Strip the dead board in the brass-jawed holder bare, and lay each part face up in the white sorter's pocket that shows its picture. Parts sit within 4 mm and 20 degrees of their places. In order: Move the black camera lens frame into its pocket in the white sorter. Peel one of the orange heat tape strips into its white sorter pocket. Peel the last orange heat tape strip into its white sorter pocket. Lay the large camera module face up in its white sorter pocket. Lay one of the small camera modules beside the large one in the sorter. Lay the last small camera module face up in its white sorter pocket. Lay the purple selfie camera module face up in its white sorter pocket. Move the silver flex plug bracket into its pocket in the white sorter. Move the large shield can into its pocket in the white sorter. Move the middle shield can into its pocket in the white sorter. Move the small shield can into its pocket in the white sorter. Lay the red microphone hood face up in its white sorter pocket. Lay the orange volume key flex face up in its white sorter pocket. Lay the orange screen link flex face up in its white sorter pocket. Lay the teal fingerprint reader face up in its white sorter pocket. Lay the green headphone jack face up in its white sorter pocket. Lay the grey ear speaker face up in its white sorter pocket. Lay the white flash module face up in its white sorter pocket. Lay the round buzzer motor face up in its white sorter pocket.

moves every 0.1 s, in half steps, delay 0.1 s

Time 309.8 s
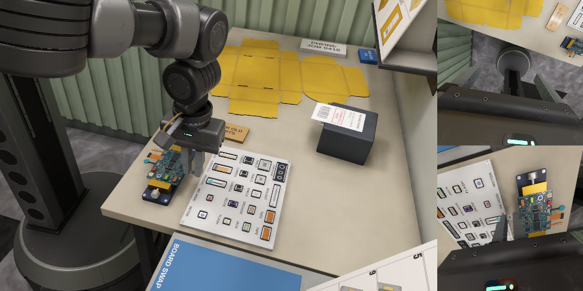C540 R494622371499600500404499528013e458527328 L476556470500600500480500402110e487476531

R610512477
R608514478
R590512481
R571510486
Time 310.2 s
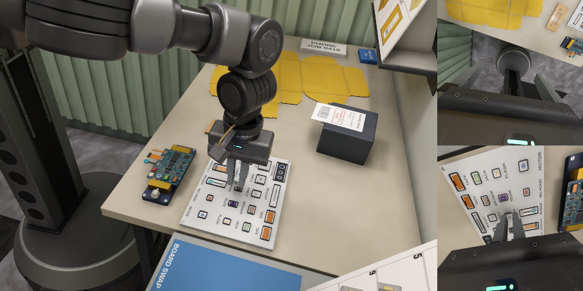C540 R517624366499600500404499528012e468530342 L476556470500600500480500402110e487476531

R543508491
R522508496
R509504499
hold
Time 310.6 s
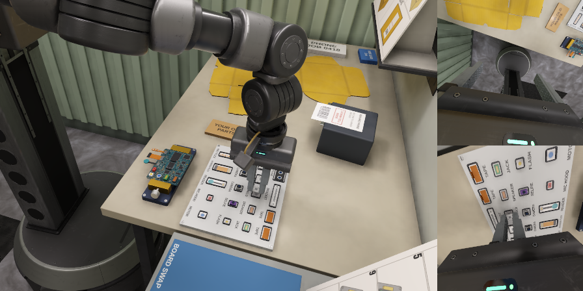C540 R523626365500600500404500528012e470532347 L476556470500600500480500402110e487476531

R500500500
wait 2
R500506500
R500512500
R500512500
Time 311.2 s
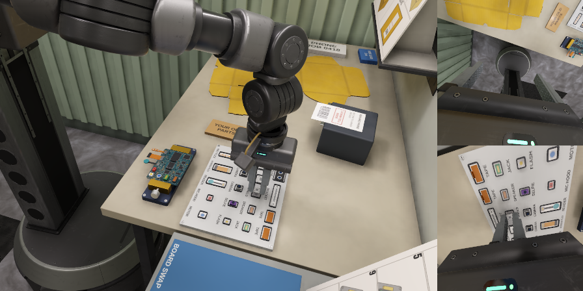C540 R523626365500600500404500528012e470532347 L476556470500600500480500402110e487476531

R500508500500500500510
R500504500500500500506
hold
hold
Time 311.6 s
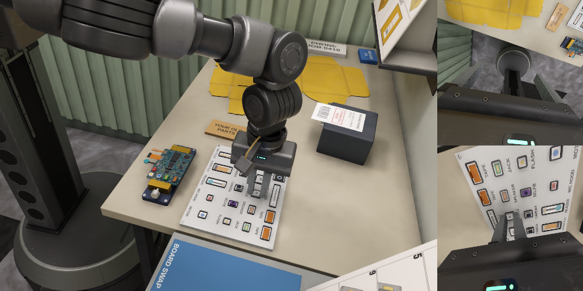C540 R523628365500600500404500528018e471533348 L476556470500600500480500402110e487476531

hold
R498492501
R496486501
R482478503
R463474507500500500493
